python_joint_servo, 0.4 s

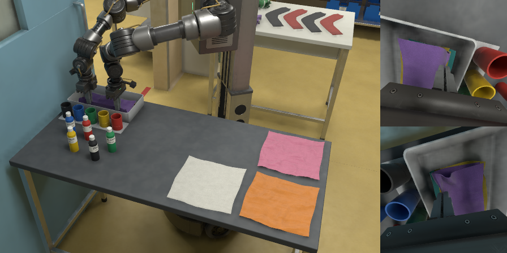R joints 79 -9 -127 42 -57 17 5, 607 -57 52, 0 0 -100, -59 -81 0, 2. L joints 82 -2 -123 81 -57 -3 138, 483 33 51, 0 0 -100, 58 81 1, 2. Torso joints 869. Base. Camera 599 1640 1142, -23 -76 -61, -96 27 1
right.servo_j([1.380, -0.154, -2.216, 0.727, -1.002, 0.302, 0.090])
right.gripper.move(0.002)
left.servo_j([1.432, -0.031, -2.141, 1.411, -0.997, -0.055, 2.414])
left.gripper.move(0.002)
torso.move(0.869)
base.move(0.000, 0.000, 0.000)

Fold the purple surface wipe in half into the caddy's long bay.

right.servo_j([1.319, -0.213, -2.249, 0.569, -0.997, 0.347, 0.030])
right.gripper.move(0.004)
left.servo_j([1.402, -0.030, -2.160, 1.363, -0.972, -0.056, 2.375])
left.gripper.move(0.003)
